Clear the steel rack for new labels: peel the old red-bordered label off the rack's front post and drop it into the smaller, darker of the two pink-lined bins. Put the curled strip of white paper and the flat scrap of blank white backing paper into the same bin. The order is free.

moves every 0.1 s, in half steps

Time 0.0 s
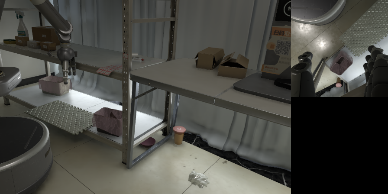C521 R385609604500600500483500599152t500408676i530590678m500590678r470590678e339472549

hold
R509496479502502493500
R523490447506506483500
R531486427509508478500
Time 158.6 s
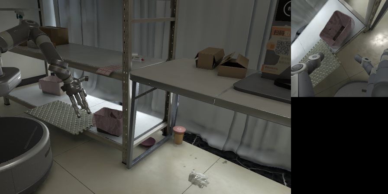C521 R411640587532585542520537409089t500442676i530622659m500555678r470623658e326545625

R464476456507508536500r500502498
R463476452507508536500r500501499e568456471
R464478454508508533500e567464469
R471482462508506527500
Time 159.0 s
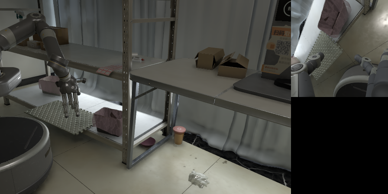C521 R402636577513588546503546411089t500442676i530622659m500555678r470624657e340534619

R480488475505504519500
R491494488
hold
hold
hold
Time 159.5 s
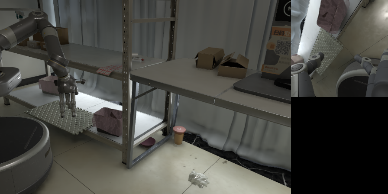C521 R400634575508588547500547412089t500442676i530622659m500555678r470625657e345531617

hold
Rt500498500m500501500
Rt500490503m500509502
Rt500478503m500522502
Rt500469500m500528501
Rt500475498m500525498
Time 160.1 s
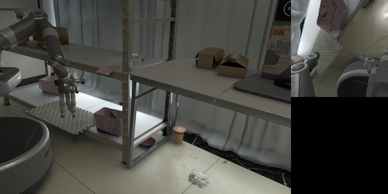C521 R400634575508588547500547412120t500428679i530622659m500571681r470625657e345532617

hold
Rt500494498
hold
hold
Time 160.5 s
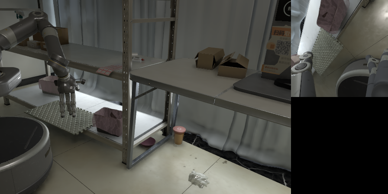C521 R400634575508588547500547412152t500408677i530622659m500590678r470625657e345532617

R499494498504506505500t500506499i500502498m500493499
R499488498506514511500t500511500m500488500
R497482499507520514500t500510499m500489499
R497476497511526517500t500509499i500503497m500489500
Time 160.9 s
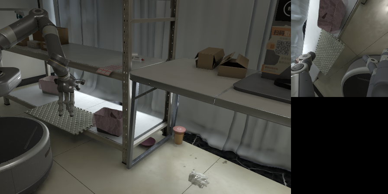C521 R400632575507587550488550414137t500418677i530621660m500579678r470625657e347527614

R496474495511528519500t500507499m500489500
R497476497510526520500t500507500m500488500
R497476497508526521500t500507500m500489500
R497474497508526521500t500507500m500489500
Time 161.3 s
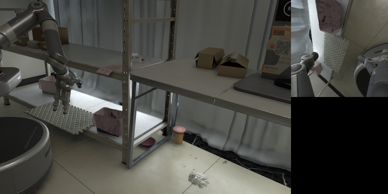C521 R399626574505584555462552423115t500426676i530621661m500565678r470625657e350518608

R495474498508528521500t500508500m500488500e504468477
R495474498506528521500t500508500m500488500e499470479
R497474497504526522500t500509500m500488500e495470481
R497472497504526522500t500509500m500488500e492472484
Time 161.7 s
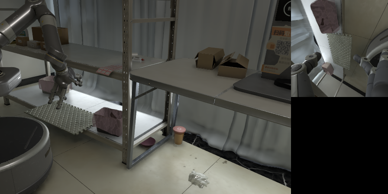C521 R398620573503582557439547437092t500435676i530621661m500551678r470625657e350511603

R497474497501528521500t500509500m500488500e484472487
R495476498499528520500t500510500m500488500e478474491
R495476498497528520500t500510500m500488500
R497476499494528519500t500509500m500488500
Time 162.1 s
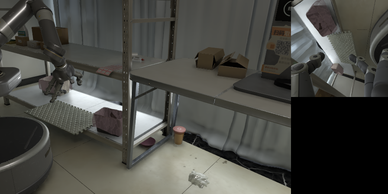C521 R397615572503583556419535452067t500446676i530621661m500536678r470625657e345505601

R497476499492528518500t500511500m500488500
R496476500492528518500t500512500m500495500
R498476501491528516500t500512500m500495500
R498478501488530515500t500512500
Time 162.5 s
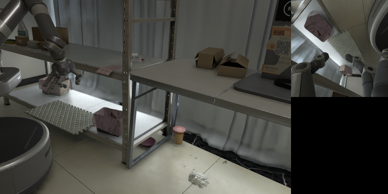C521 R396609572503587550407521470045t500458677i530621661m500526678r470625657e336501601

R496478501490532512500t500513500e449500517
R496478501491532510500
R499478503491532510500t500506498i500503497m500490497r500498502
R499478503493534509500t500504499i500504496m500499500r500500499
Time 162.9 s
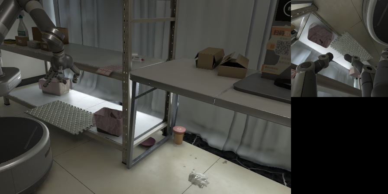C521 R396605572507591542401510494028t500470676i530620661m500522678r470624657e325501604

R500476504496534508500t500506498i500503497m500494498r500499500
R500476504496534508500t500512497i500500499m500487495r500496503
R500474506499534509500t500501500i500505496m500501500r500503497
R502474506502534510500t500499501i500505496m500508502r500508493e469500503
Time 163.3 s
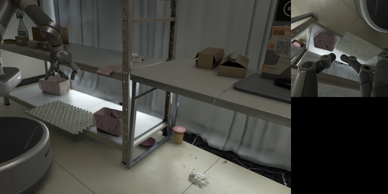C521 R396600573511592537402505517012t500477674i530618663m500513674r470617663e315500604

R502474506503534509500i500505496e472500500
R501474508503534508500i500504496m500506502r500505496
R500472506505534507500t500499501r500501499
R502474506505534507500i500503497
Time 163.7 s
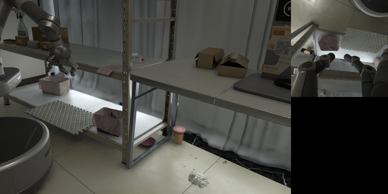C521 R396593575515592535411497546025t500475675i530621660m500523678r470624657e308499604

R502474506505534507500i500505496
R501474508504534505500
R500474506506534504500i500502498
R500476506508534504500
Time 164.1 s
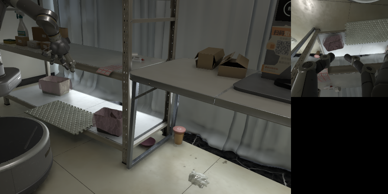C521 R396587576521592534427492568026t500474676i530625657m500524678r470624657e301500603

R502476506508534504500
R503474508508534504500
R503474509508534504500
R505476513510532503500
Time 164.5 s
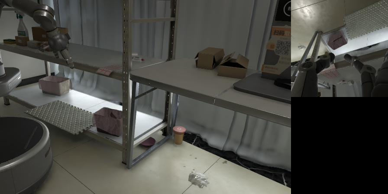C521 R397581578527590533448485584026t500474676i530624657m500524678r470624657e294501603

R509478518511532500500
R515480524512532498500e477530519
R521484533515532494500e483544530
R527488539519530493500e480534520
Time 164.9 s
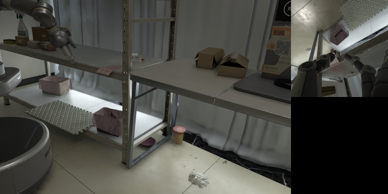C521 R401577583537587533470477593026t500474676i530624657m500524678r470624657e288507606

R531488544520528490500e477520508
R536490551522526490500e478516504
R540494558525524487500e482514502
R544498561527520486500e488514507
